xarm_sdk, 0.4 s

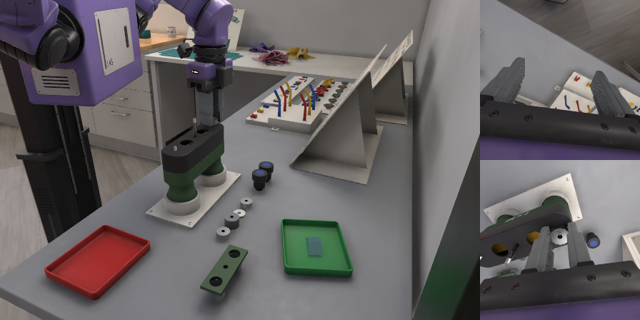R 417 -208 1008, 0 0 -100, 47 88 0, 24. L 345 98 1114, 0 0 -100, 0 100 0, 94. Base. Camera 546 -909 1269, -8 89 -46, 99 10 2
right.set_servo_cartesian([417.0, -208.5, 1008.4, -179.8, -0.1, 151.7])
right.set_gripper_position(213)
left.set_servo_cartesian([344.8, 98.4, 1113.7, -180.0, 0.0, -180.0])
left.set_gripper_position(850)
base.move(0.0, 0.0, 0.0)

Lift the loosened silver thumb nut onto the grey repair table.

right.set_servo_cartesian([417.1, -208.5, 1008.3, -179.7, -0.1, 210.3])
right.set_gripper_position(178)
left.set_servo_cartesian([344.6, 98.3, 1113.6, -180.0, 0.0, -180.0])
